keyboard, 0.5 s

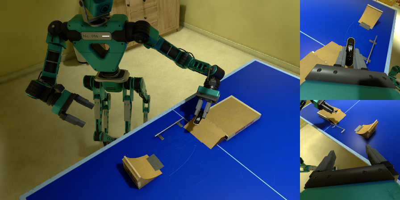R -292 601 611, 81 58 -12, -14 0 -99, 94. L 191 688 672, -41 57 -71, -86 0 50, 25. Camera 1540, -3 66 75, 100 5 0

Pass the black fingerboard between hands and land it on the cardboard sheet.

L> d93 f4 w39 q20 x2
